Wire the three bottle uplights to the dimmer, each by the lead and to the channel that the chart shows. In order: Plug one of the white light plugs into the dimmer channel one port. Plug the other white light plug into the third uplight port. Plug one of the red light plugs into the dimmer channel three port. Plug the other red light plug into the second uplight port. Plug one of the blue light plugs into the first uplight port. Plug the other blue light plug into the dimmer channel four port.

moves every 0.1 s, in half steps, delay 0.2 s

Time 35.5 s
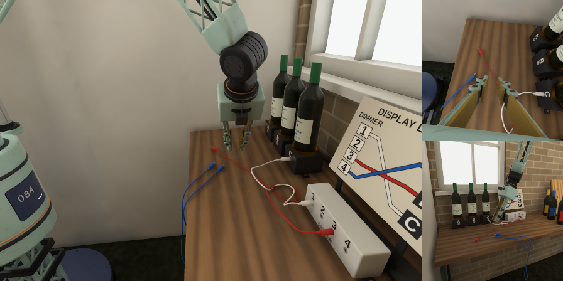C526 R512588426494589545599501512028e442423389

R466522589503454500500
R470528572503460500500
R478532554503468500500
R484532539503476500500
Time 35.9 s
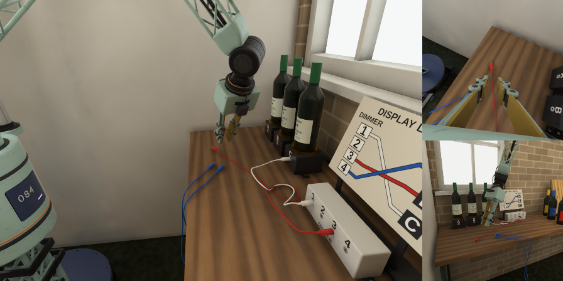C526 R504592446478589540588501547028e446429405

R489524523503484500500
R494516511503490500500
R497508505
R500504503
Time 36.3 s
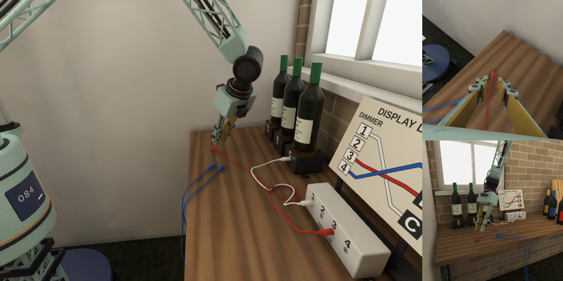C526 R501598454471589536579500562028e449434410

hold
hold
R495510507500500500500
R489522515500498500500
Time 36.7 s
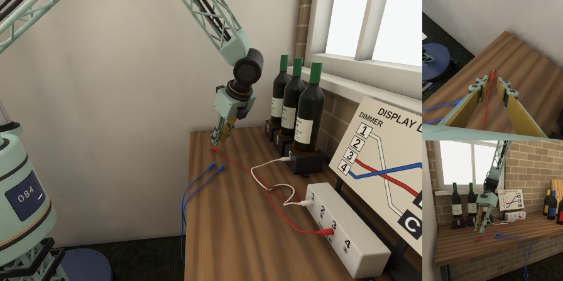C526 R501598454471588537578500562028e449435410

R485528519
R486526518500498500500
R489524512
R494526508
